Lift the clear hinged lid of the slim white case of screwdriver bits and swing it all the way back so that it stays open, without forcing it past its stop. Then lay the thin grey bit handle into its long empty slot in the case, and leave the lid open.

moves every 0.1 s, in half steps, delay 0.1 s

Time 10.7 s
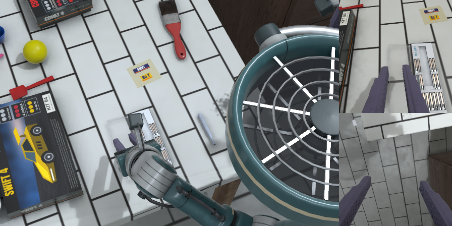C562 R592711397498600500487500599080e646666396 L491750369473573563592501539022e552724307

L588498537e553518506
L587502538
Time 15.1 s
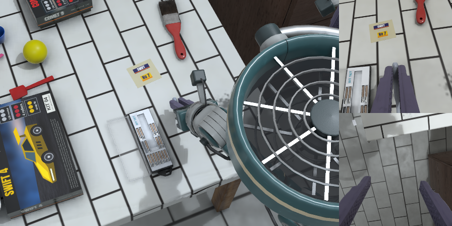C562 R592711397498600500487500599080e646666396 L515753392473574562593504537008e572727321

L420508469
L423516469
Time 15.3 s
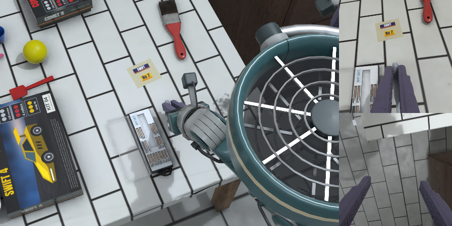C562 R592711397498600500487500599080e646666396 L510753390473574562593504536008e568727320

L443524478
L471528488
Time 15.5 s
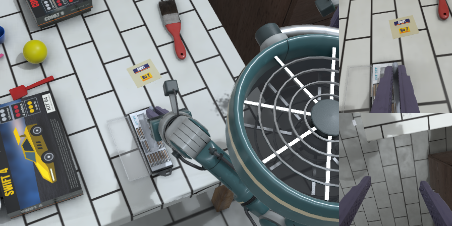C562 R592711397498600500487500599080e646666396 L501755386473574562593504536008e562726319

L490522495
L499514498
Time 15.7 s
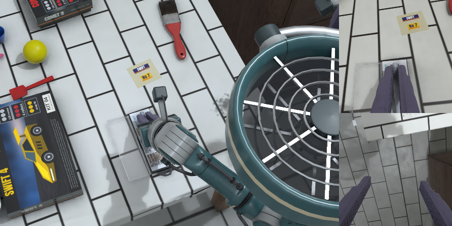C562 R592711397498600500487500599080e646666396 L498758385473574562593503536008e560725319

hold
hold
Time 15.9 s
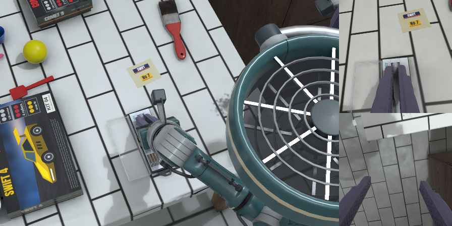C562 R592711397498600500487500599080e646666396 L498759385473574562593504536008e560725318

L502502499498500501508
hold
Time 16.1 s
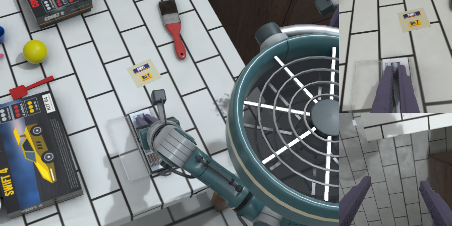C562 R592711397498600500487500599080e646666396 L498759385473574562593504536008e560725318

hold
L503502500
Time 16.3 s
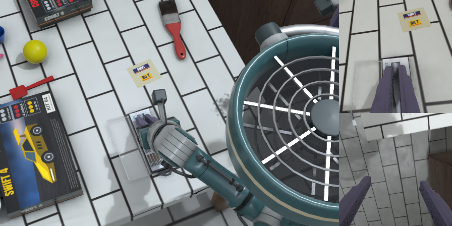C562 R592711397498600500487500599080e646666396 L498759385472574562593505536014e560725318

L503500500
L503490500
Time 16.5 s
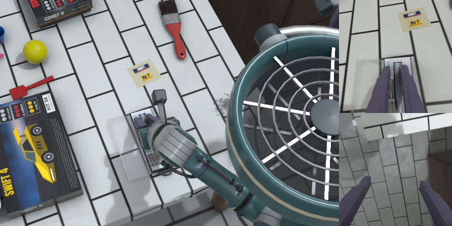C562 R592711397498600500487500599080e646666396 L498759384472574562593505536016e560725318

L502474499500500500540
L503448492500500500540e492498497
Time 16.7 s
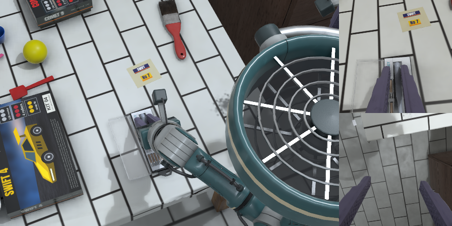C562 R592711397498600500487500599080e646666396 L498759384472574561593504536016e560725318

L507430483500500500540
L513424470500500500540
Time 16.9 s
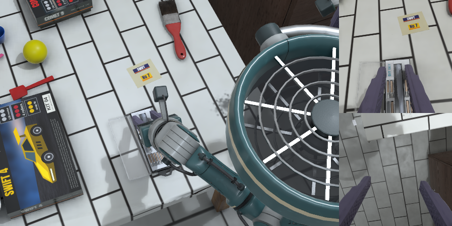C562 R592711397498600500487500599080e646666396 L498754384472574562593504536034e560725318

L518428463500500500537
L516444467
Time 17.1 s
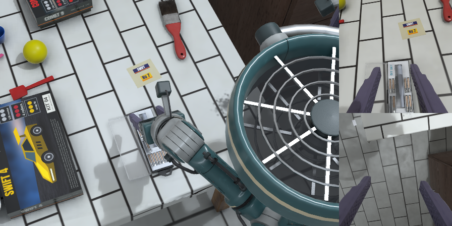C562 R592711397498600500487500599080e646666396 L500746381472574561593505537052e559725318

L513460475
L505480488
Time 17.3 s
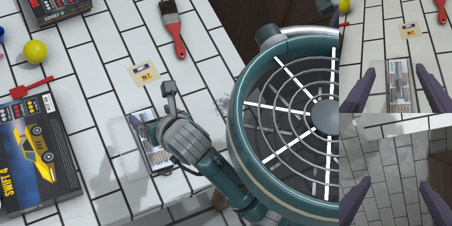C562 R592711397498600500487500599080e646666396 L502740377472574561593505537070e559725317

L502494496
hold
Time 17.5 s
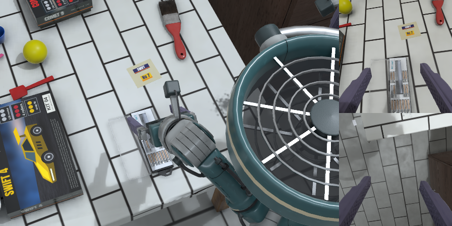C562 R592711397498600500487500599080e646666396 L502737376472574561593505537080e559725317

L500500500
hold
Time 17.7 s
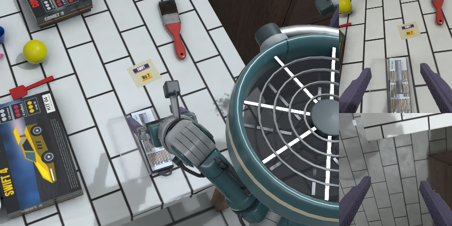C562 R592711397498600500487500599080e646666396 L502737376472574561593505537080e559725317

hold
hold
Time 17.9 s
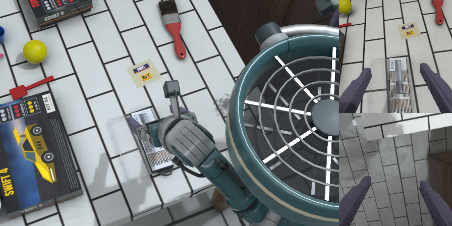C562 R592711397498600500487500599080e646666396 L502737376472574561593505536080e558725317

hold
hold
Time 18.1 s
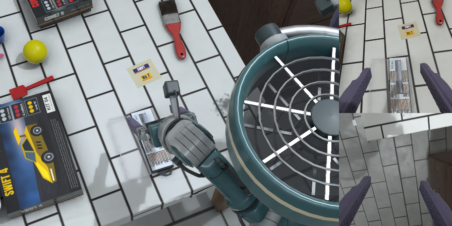C562 R592711397498600500487500599080e646666396 L502737376472574561593505536080e558725317

hold
hold
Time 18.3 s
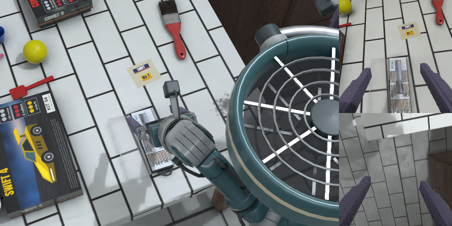C562 R592711397498600500487500599080e646666396 L502737376472574561593505536080e558725317

done
